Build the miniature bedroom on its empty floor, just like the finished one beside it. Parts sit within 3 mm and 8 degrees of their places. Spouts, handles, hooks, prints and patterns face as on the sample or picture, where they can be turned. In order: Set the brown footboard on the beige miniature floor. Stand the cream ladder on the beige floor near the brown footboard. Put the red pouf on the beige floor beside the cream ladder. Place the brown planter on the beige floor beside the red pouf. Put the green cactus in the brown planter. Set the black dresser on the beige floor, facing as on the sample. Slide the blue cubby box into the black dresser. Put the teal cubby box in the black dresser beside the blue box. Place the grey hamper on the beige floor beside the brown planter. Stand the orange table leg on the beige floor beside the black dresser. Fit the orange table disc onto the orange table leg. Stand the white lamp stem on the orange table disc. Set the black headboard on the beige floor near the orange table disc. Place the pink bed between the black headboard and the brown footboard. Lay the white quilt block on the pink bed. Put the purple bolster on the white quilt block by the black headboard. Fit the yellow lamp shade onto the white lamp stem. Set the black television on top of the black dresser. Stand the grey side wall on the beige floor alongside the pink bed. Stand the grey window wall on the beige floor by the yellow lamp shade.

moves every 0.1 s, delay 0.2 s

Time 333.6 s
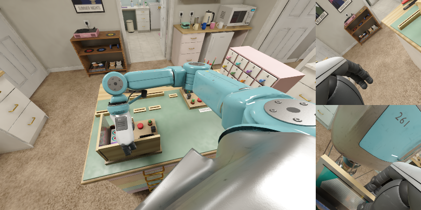C547 R475600295501600500517500401004t515536625i523555626m507556625e532559343 L384584245500600501538500408059t515491625i524416625m507416625e392536149 E458547

R500501500
R500502500
hold
R501502500
R501502500
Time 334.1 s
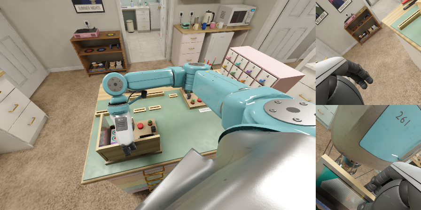C547 R475601295501600500517500401004t514536625i523555626m507556625e532559343 L384584245500600501538500408059t515491625i524416625m507416625e392536149 E458547

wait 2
R501499500
R501497500e500495502
R501495500
R500493500
R499492500
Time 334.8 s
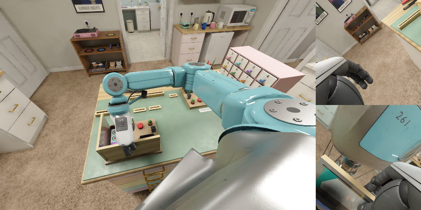C547 R476600295501600500517500401004t515536625i523555626m507556625e532558343 L384584245500600500538500408059t515491625i524416625m507416625e392536149 E458547

R499494500i499492497
R500497500499500500500
hold
hold
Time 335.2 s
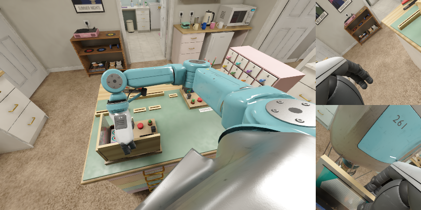C547 R475598295501600499517499401004t515536625i524555626m507556625e532557343 L384584245500600501538500408059t515491625i524416625m507416625e392536149 E458547

hold
R500500500
R500501500501501501500
R501502500
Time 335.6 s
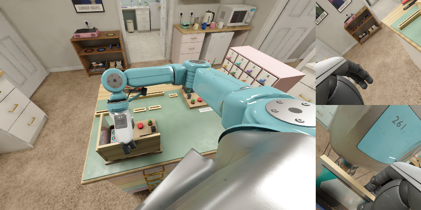C547 R475598295501600499517499401004t515536625i524555626m507556625e532557343 L384584245500600501538500408059t515491625i524416625m507416625e392536149 E458547

R501501500500501501500
hold
R500500500
hold
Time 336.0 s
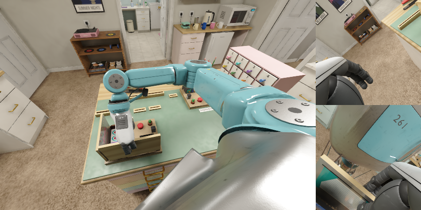C547 R476598295500600500516500401004t515536625i524555626m507556625e533557343 L384584245500600501538500408059t515491625i524416625m507416625e392536149 E458547

hold
R500500500
R500501500501500501500
R500502500
hold
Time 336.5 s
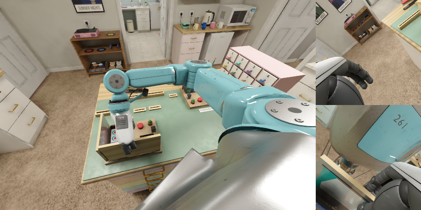C547 R476598295500600500516500401004t515536625i524555626m507556625e534557343 L384584245500600501538500408059t515491625i524416625m507416625e392536149 E458547

R500501500
R500502500
R500502500
R500502500
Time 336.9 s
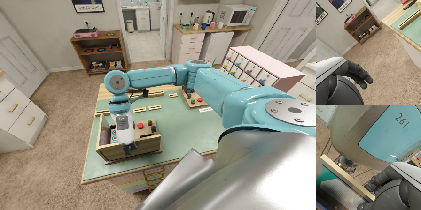C547 R476600295499600500516501401004t515536625i524555626m507556625e534558343 L384584245500600501538500408059t515491625i524416625m507416625e392536149 E458547

R500502500
R500502500
hold
R500501500
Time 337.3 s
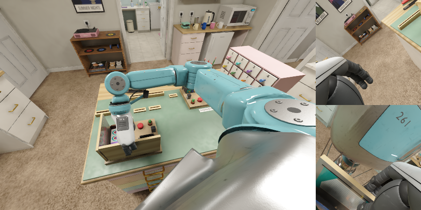C547 R476600295499600500516501401004t515536625i524555626m507556625e534558343 L384584245500600501538500408059t515491625i524416625m507416625e392536149 E458547

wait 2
R500502500
R500504500
R500505500
R499506500
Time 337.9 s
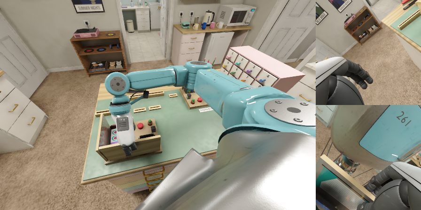C547 R476601295499600500516501401004t515536625i524555626m507556625e534559343 L384584245500600501538500408059t515491625i524416625m507416625e392536149 E458547

R499506500
R499505500
R499505500
R500504500
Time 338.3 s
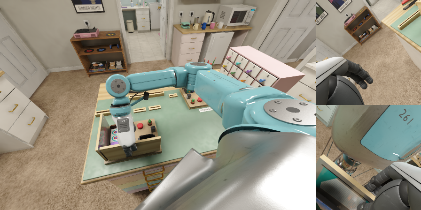C547 R476602295499600501516501401004t515536625i524555626m507556625e534559343 L384584245500600501538500408059t515491625i524416625m507416625e392536149 E458547

R501502500
R500500500
hold
R501500500
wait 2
Rt503511497i499494498m499495498
R500501500t501504499i500498499m500498499
Rt500499500i500501500m500501500
Rt500499500
Rt500498500i499502500m500502500
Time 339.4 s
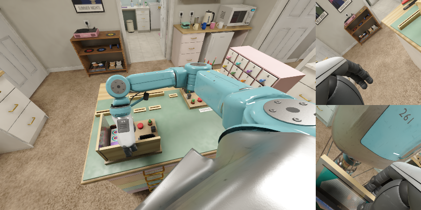C547 R475603295499600500516501401007t515535625i524556626m507557625e534560343 L384584245500600501538500408059t515491625i524416625m507416625e392536149 E458547

Rt500498500i500503500m500503500
Rt500495500i500507500m500506500
Rt501491500i500511500m500510500
Rt501487500i500515500m500514500
Rt501484500i500517500m500517500
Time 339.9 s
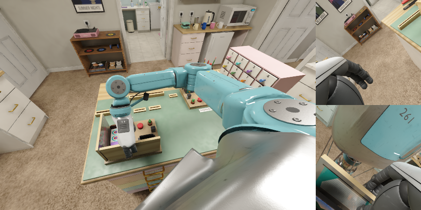C547 R475603295499600500516501401018t515530625i524562626m507563625e534560343 L384584245500600501538500408059t515491625i524416625m507416625e392536149 E458547

Rt500483500i500517500m500517500
hold
hold
Rt500498499
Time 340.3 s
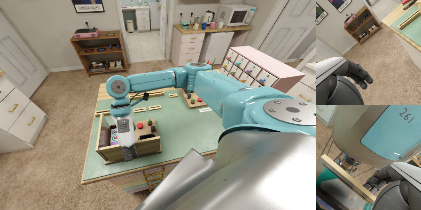C547 R475603295499600500516501401058t515510625i524583626m507583625e534560343 L384584245500600501538500408059t515491625i524416625m507416625e392536149 E458547

hold
hold
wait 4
R500498500
R500493500
